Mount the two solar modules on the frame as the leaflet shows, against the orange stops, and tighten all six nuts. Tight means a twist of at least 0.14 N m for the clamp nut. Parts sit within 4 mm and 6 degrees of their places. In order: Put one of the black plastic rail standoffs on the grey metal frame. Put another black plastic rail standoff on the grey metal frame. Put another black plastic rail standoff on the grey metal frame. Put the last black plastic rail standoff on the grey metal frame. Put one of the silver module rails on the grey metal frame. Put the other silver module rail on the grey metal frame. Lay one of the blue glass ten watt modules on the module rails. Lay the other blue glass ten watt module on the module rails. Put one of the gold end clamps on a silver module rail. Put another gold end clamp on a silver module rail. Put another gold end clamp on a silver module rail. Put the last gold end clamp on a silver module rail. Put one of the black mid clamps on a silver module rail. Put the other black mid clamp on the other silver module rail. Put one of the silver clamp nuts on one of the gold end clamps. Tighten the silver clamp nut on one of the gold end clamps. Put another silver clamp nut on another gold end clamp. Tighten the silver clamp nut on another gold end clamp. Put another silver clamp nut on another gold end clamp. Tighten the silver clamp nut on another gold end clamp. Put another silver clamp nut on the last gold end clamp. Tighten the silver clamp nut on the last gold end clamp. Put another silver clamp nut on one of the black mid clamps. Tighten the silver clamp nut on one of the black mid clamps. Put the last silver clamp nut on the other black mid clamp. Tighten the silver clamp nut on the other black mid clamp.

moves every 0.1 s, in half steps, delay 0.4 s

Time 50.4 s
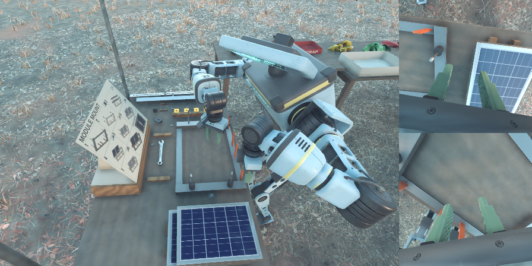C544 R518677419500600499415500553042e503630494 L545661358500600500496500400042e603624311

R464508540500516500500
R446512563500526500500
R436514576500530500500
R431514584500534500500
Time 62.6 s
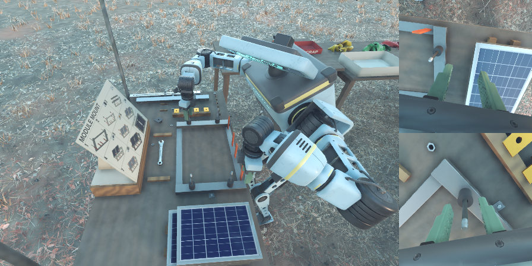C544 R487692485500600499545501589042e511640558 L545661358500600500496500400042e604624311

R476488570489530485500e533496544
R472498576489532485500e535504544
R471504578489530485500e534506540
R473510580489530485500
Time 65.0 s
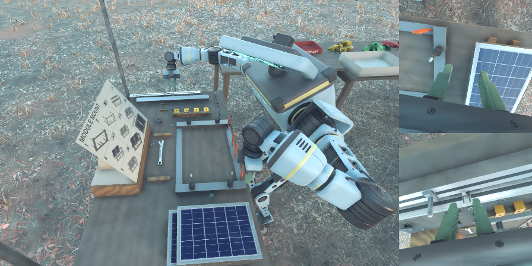C544 R457698562504580440600500507024e529645579 L545661358500600500496500400042e604624311

R501520486500500502500
R503526480
R503524482
R503520486
R501516488
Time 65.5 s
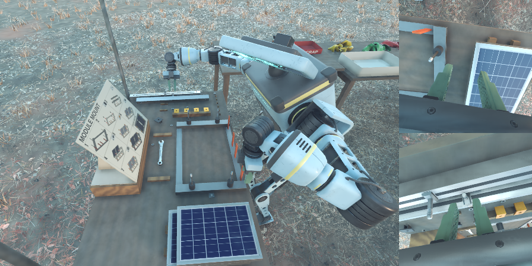C544 R457699561504580440600500507024e529645579 L545661358500600500496500400042e604624311

R500512492
hold
hold
R500498500500500500476
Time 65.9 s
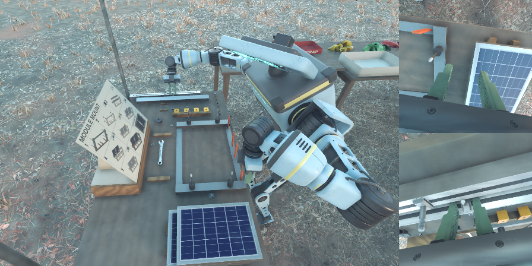C544 R457704557503580440600501507024e531647580 L545661358500600500496500400042e604624311

hold
R500500500
hold
hold
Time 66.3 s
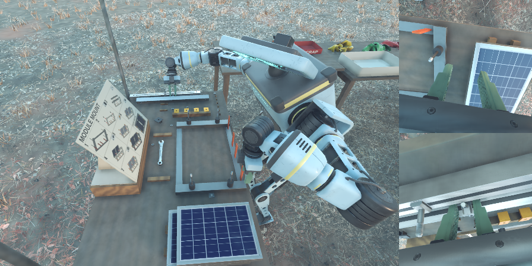C544 R457705556503580440600501507023e530648580 L545661358500600500496500400042e604624311

hold
R500494498516500501500
R500488498530500502500
R502486496538500504500
R502486496536498504500
R500484494534498502500
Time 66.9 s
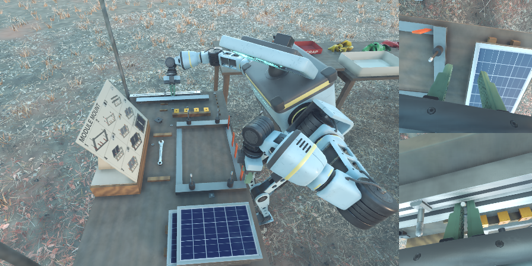C544 R457705556503580440600501507007e530648580 L545661358500600500496500400042e604624311

R500484494534500502500
R500486492536500504500e494484496
R502490492536500504500e488484493
R501492490534500502500e481488487
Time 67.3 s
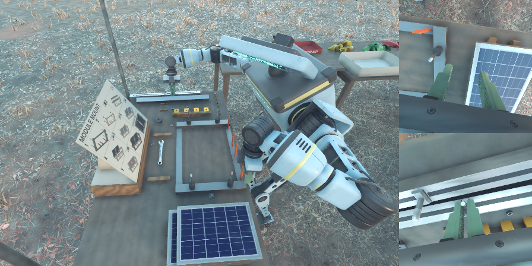C544 R457703556501593464600501507007e533643582 L545661358500600500496500400042e604624311

R502494492534500502500e483492487
R500494492536498502500
R501494490538498502500
R501496490536500502500
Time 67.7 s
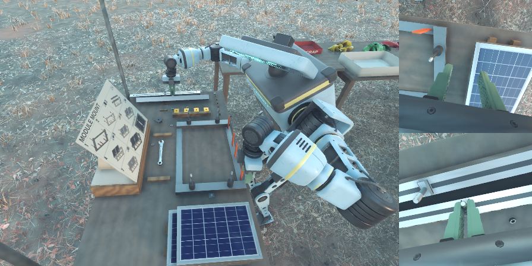C544 R457701554499600490600502507007e531640581 L545661358500600500496500400042e604624311

R501498490536500504500
R501500490536500504500
R501500490536500502500
R501504490534500502500
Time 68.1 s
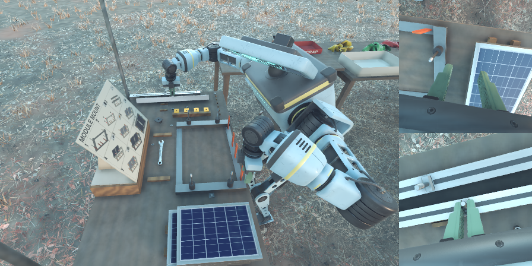C544 R457700553498598518600501507007e527639578 L545661358500600500496500400042e604624311

R499504490530498502500
R500502494518498501500
R500500498506500500500
hold
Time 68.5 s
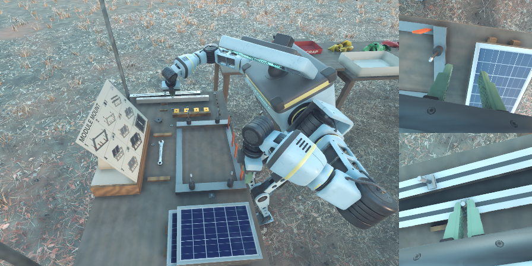C544 R457701551496590544600501507007e521640572 L545661358500600500496500400042e604624311

R502498500502500500500
Re498494498
R500498500500500500500
R500498500
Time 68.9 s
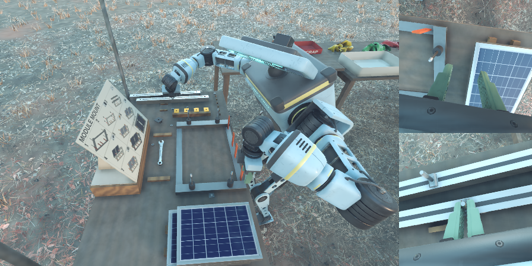C544 R457701549495582556600501507007e518641567 L545661358500600500496500400042e604624311

R500500500500500500519
hold
hold
hold
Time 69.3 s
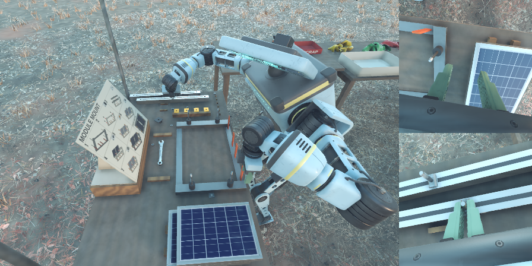C544 R457701550495582557600501507007e517640567 L545661358500600500496500400042e604624311

R500498498500500500518
R502480492
R501460484
R503450482
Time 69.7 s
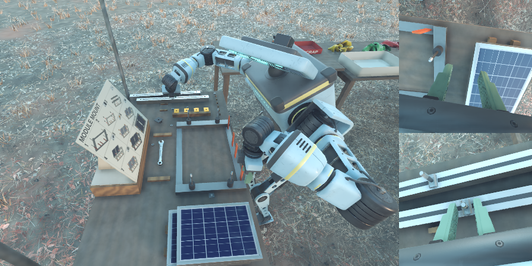C544 R457701550495582557600501507026e517640567 L545661358500600500496500400042e604624311

R501452484500498498500
R500468492496488494500
R498488498493476490500
R496496504491468490500e517490521
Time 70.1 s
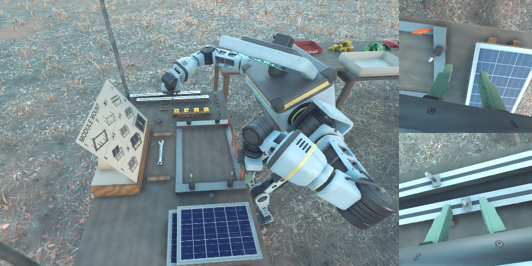C544 R458696547495582557600501507044e517639567 L545661358500600500496500400042e604624311

R496498504489466491500
R498500504489466489500
R498500504491466488500
R498500502489466489500
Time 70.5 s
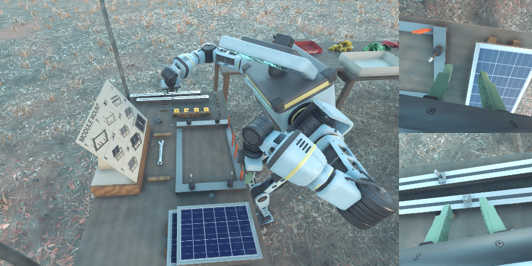C544 R458690546492584553598497519044e518636568 L545661358500600500496500400042e604624311

R498500502489468489500
R498500504491468488500
R500498504491466488500
R500498502489466489500e513492513
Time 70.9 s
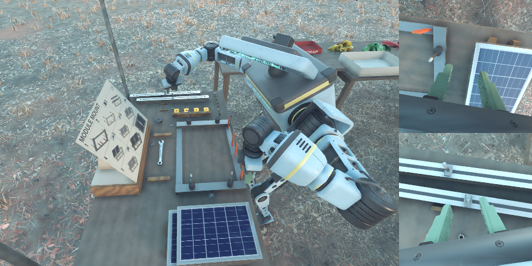C544 R457690547486589544589492544044e522635572 L545661358500600500496500400042e604624311

R498498502489468489500
R498498502489468489500
R500498502489466489500
R500500504489466489500
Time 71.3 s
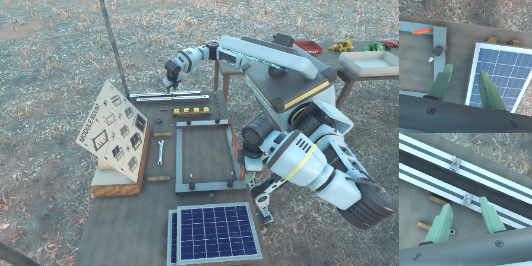C544 R457690547484593534575489565044e525635576 L545661358500600500496500400042e604624311

R500500504489466489500
R502498504491468488500
R502498504491468488500
R500498502489466489500
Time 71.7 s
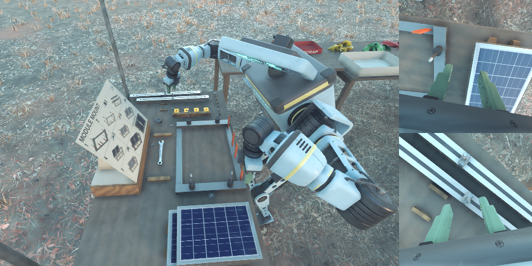C544 R457689548485596523555489583044e528634579 L545661358500600500496500400042e604624311

R500500502489466489500
R502498504491466490500
R502498504491466490500e498494498
R502500502489468489500
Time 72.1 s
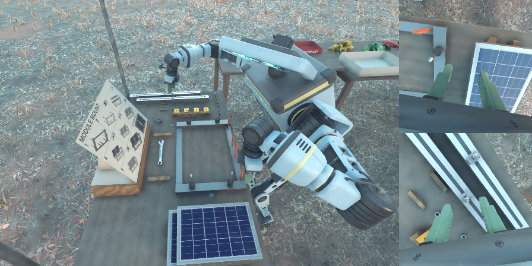C544 R457689549489599513532492594044e529635580 L545661358500600500496500400042e604624311

R500504500489470489500
R502514502496478492500
R500516502498490498500
R502512502
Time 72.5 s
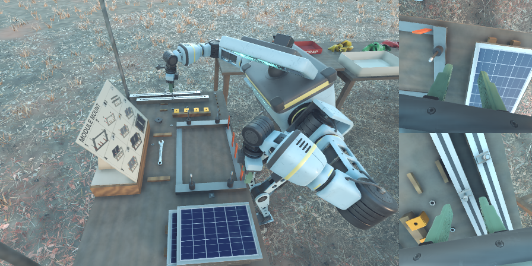C544 R457688549495600503507497600044e530635580 L545661358500600500496500400042e604624311

hold
hold
hold
R500520500
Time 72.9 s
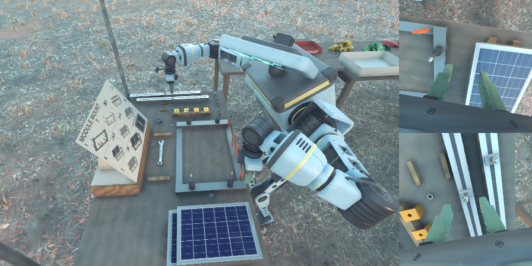C544 R457691549499600499494501600044e529635579 L545661358500600500496500400042e604623311

R500542500502500498500
R500556502
R500556500
R500548500500498500500
R500536500
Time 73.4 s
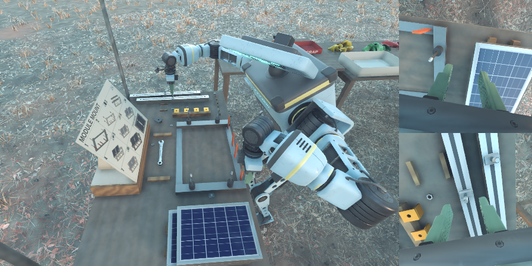C544 R458693549499600499494501600044e529636580 L545661358500600500496500400042e604623311

R500528500
R500520500
R500512500
hold
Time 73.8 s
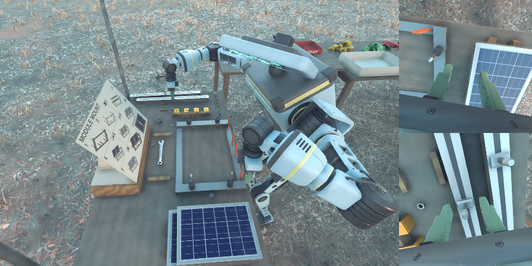C544 R457704550500600500493500600044e528639579 L545661358500600500496500400042e604623311

hold
R500500500500500500460
R500500500500500500460
R500500500500500500463
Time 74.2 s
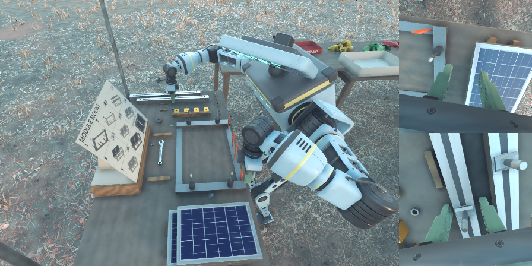C544 R458709550500600500493500600044e528641578 L545661358500600500496500400042e604623311

hold
hold
hold
R500474500e500484502
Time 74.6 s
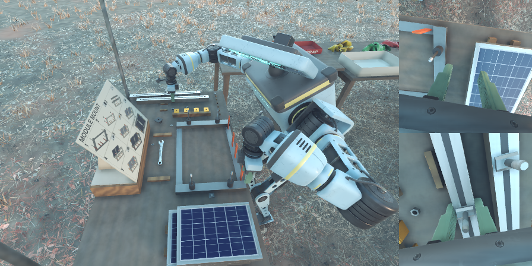C544 R457709550500600500493500600030e528641578 L545661358500600500496500400042e604623311

R500444500
R500410496
R504394494
R509400489500492502500
R515420483500482500500
R521436477500474500500
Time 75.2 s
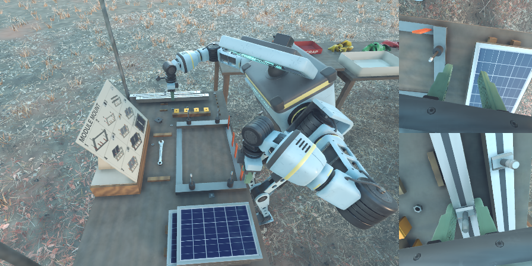C544 R457704550500600500493500600029e528638579 L545661358500600500496500400042e604624311

R524446471500468500500
R528456466500464500500e504482504
R528464464500464500500
R526474464500464500500
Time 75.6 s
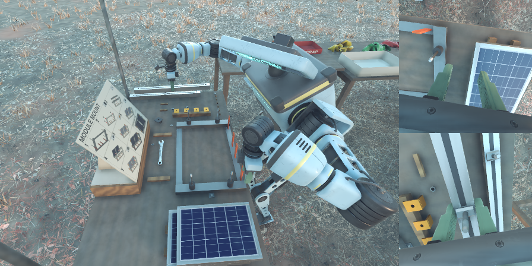C544 R460684548500600500486500599029e529634580 L545661358500600500496500400042e604624311

R522484467498464500500
R520490465498464500500
R522492465500464500500
R522494465500464500500
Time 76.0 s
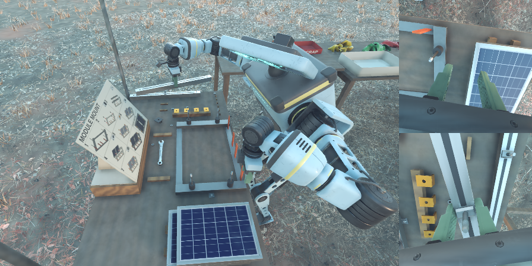C544 R465675541500600501461499592029e530630580 L545661358500600500496500400042e604624311

R520496465500464500500
R518498465500464498500
R518498465500464498500
R518496461498466500500e490492493
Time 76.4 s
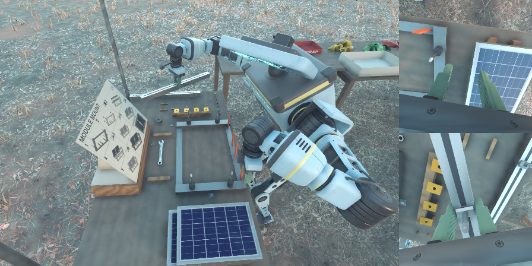C544 R470673533499600500437499578029e530630580 L545661358500600500496500400042e604624311

R519496453498466500500e487490487
R521496443500464500500e479492479
R520498433500464500500e472494474
R520498429498464500500e470494468
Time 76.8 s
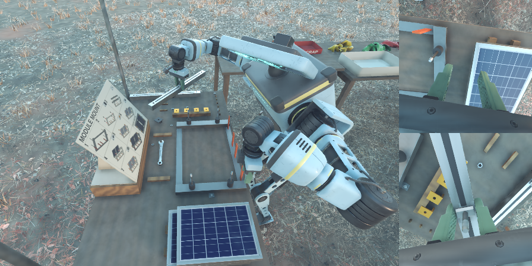C544 R474672526500600500418500558029e528630579 L545661358500600500496500400042e604624311

R518496429498464500500e468494466
R516496431500464500500e468494462
R514496431500464500500e468492460
R512496431500468500500
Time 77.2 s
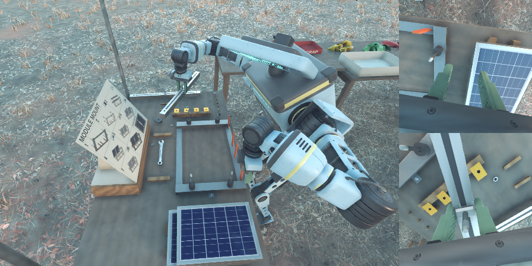C544 R478672514500600500406500534029e524629575 L545661358500600500496500400042e604624311

R512496427500474500500
R511496413498486500500
R510496399
R510498391500498500500e459490412
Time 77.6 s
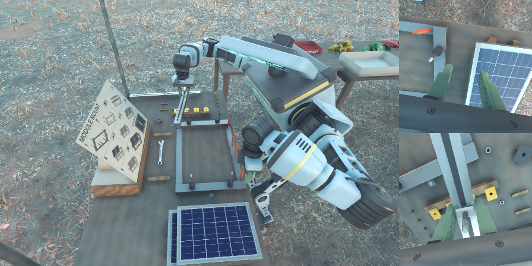C544 R482672499500600500400500507029e517627566 L545661358500600500496500400042e604624311

R510498389e462486402
R512496389e470486404
R514496391e476494401
R514494391e482490401
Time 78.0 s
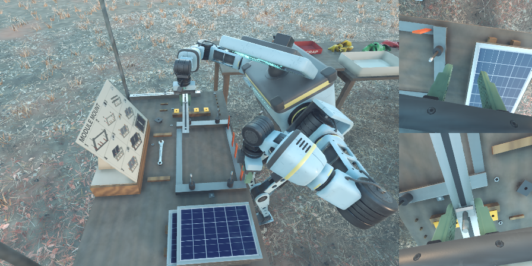C544 R484672480500600499400500495029e509626553 L545661358500600500496500400042e604624311

R516498391e490496396
R516498395e496494402
R512496401498500502500
R510510435
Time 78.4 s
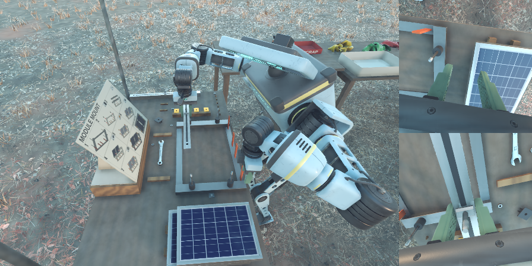C544 R486672457500600500400500494029e502624532 L545661358500600500496500400042e604624311

R504516470
R500514492
hold
hold
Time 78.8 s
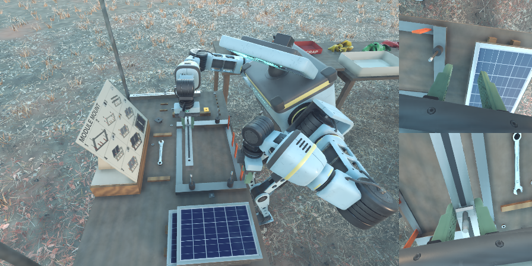C544 R489672434500600500400500494029e501623510 L545661358500600500496500400042e604624311

hold
hold
hold
R502500502
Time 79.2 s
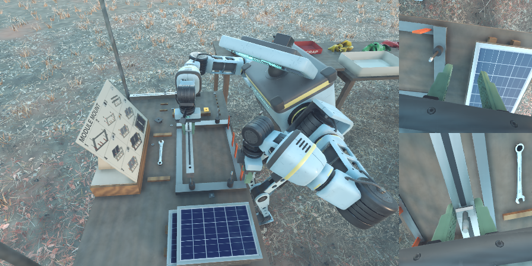C544 R490675430500600499400500494029e501625506 L545661358500600500496500400042e604624311

R502506502
R500508502502498500500
R500508502
R502508500
R502508500
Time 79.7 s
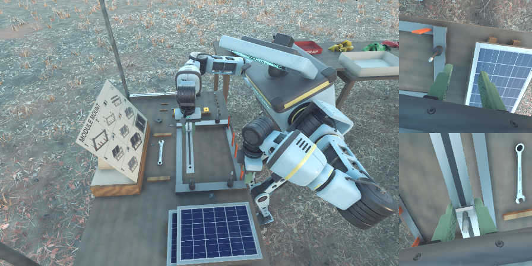C544 R490675430500600499400500494029e501625506 L545661358500600500496500400042e604624311

R500508502
R500508502
R500508500
R500506500
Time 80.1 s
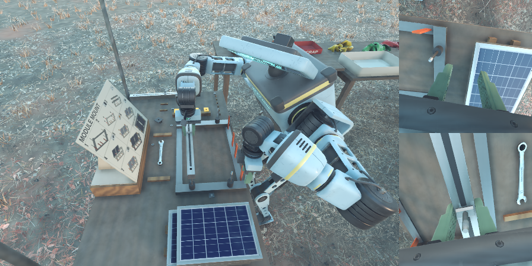C544 R490677430500600500400500493029e501626506 L545661358500600500496500400042e604624311

hold
hold
hold
hold
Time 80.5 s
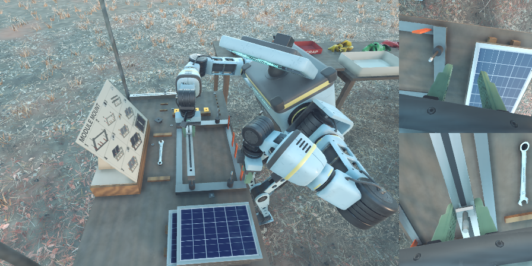C544 R490680430500600500400500493029e501627506 L545661358500600500496500400042e604624311

hold
R502496500
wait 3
R500516500
R502534500
R502548500
R502550500e498522500
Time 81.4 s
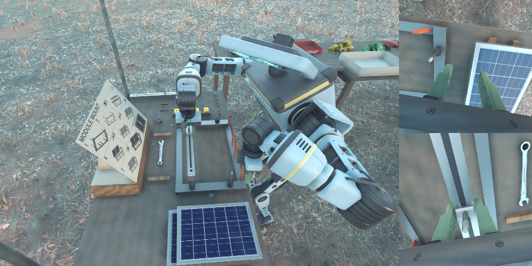C544 R490680430500600500400500493029e501628506 L545661358500600500496500400042e604624311

R500544500e500514498
R502532500
R500520500
R500516502
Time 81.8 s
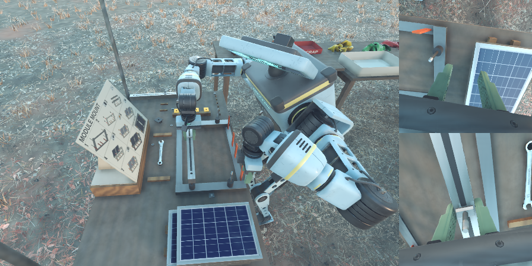C544 R490686430500600500400500493029e500631506 L545661358500600500496500400042e604624311

R500504500
hold
hold
hold
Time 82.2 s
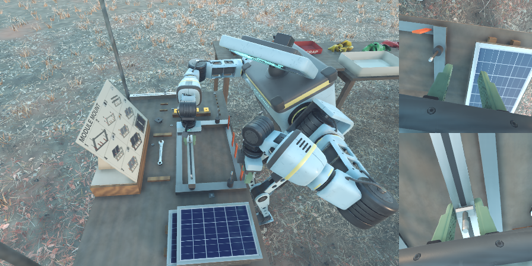C544 R490694430500600500400500493029e500634506 L545661358500600500496500400042e604623311

R502500500498500500514
hold
hold
R498500500500500500500
R498486500
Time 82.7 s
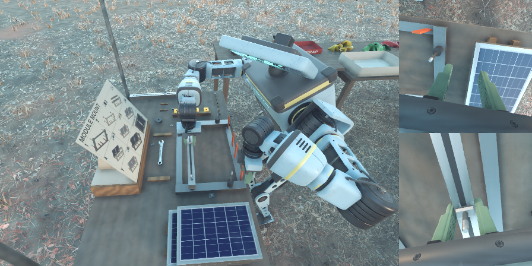C544 R490695430500600500400500493029e500635506 L545661358500600500496500400042e604624311

R500462500
R498438506
R493422516500502500500
R484428539500510500500
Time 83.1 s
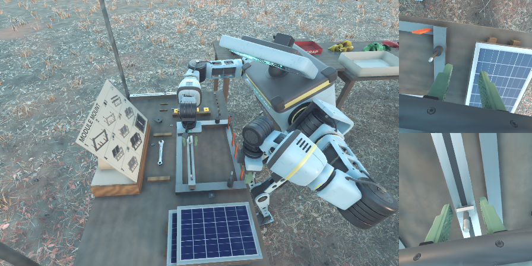C544 R490695430499600500400499493043e500635506 L545661358500600500496500400042e604624311

R476458566500522500500e500472560
R471486586500532500500
R466502596500536500500
R464508600500534498500
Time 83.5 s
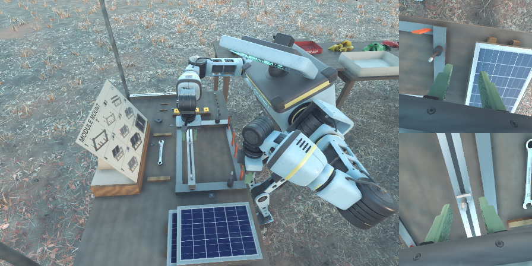C544 R490683432499600500400499494043e500629508 L545661358500600500496500400042e604624311

R464510602500534498500e513506587
R464510602502534500500e519500585
R464510602502534500500
R464508600500534500500
